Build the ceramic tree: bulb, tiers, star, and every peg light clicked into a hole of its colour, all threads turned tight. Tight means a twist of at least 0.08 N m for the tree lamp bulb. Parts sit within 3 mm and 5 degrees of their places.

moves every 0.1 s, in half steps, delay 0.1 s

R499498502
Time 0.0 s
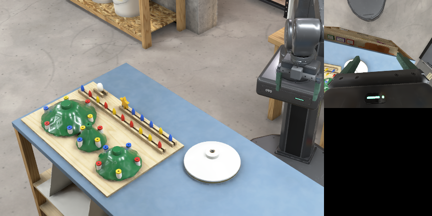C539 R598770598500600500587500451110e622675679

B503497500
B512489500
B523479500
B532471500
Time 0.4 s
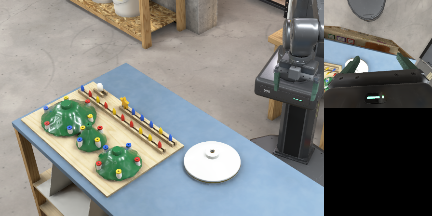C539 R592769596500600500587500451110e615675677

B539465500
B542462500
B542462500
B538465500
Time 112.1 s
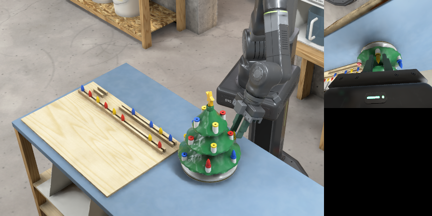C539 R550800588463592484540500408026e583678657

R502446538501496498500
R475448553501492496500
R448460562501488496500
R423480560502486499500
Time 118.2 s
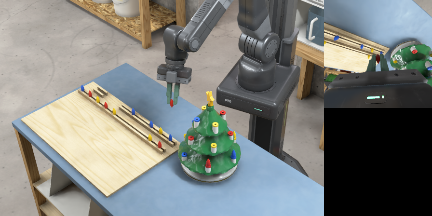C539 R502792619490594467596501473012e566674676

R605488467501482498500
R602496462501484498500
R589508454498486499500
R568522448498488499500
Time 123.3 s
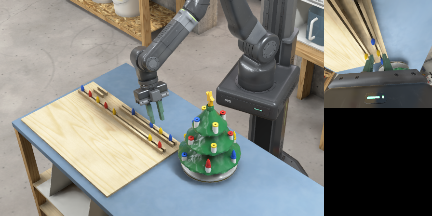C539 R484809614516594470588500547026e535688658

hold
hold
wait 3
R504498501
R506498502
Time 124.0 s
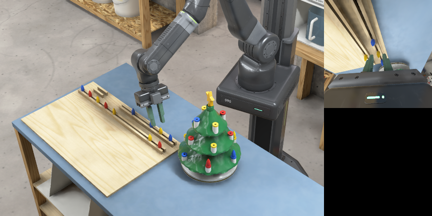C539 R484809614516594470588500547026e535688658

hold
hold
hold
R503514497
R507528491
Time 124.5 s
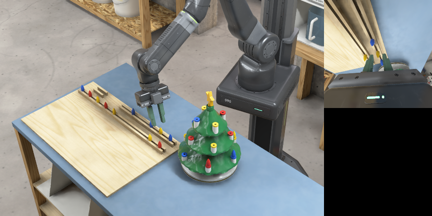C539 R485811613516594470588500547026e535689657

R507532490
R507528491
R505518495
hold
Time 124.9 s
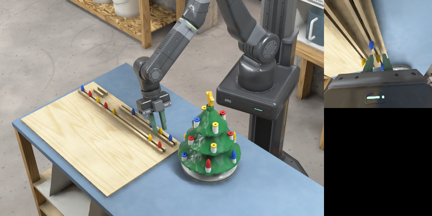C539 R486817611516594470588500547026e533691654

hold
R501498502498500499474
hold
R502498501
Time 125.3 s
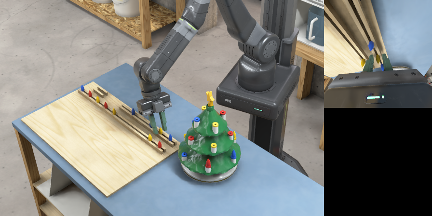C539 R485817611516594469588500547026e532691654

hold
hold
hold
R502496501
R502482501
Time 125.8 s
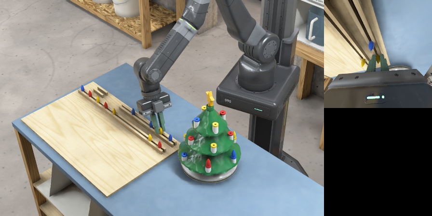C539 R486817611516594469588500547012e532691654

R504462501
R509436496499492502500
R516418488500484500500
R525414476500474500500
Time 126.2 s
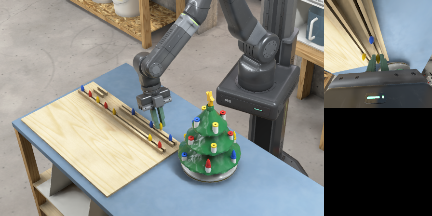C539 R487806611517594470586501551012e539686658

R537422465500466500500
R547444457500464500500
R555470451500464500500
R562498447500468500500
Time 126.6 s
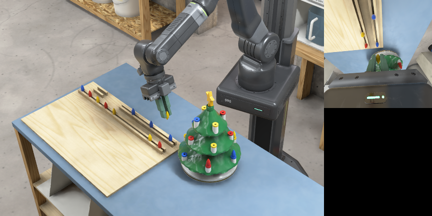C539 R495792602524594475571501570012e546684657

R564520449500476500500
R547528463500486500500
R531526479
R515514492
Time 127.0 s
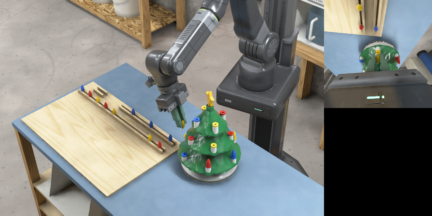C539 R506796592527594480559500581012e549685651

hold
hold
hold
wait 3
R499500502
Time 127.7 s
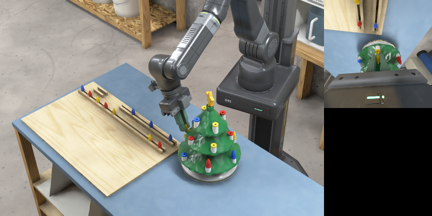C539 R507797592527594480559500581012e549685651

hold
hold
hold
R504506501
R506514500498500499500
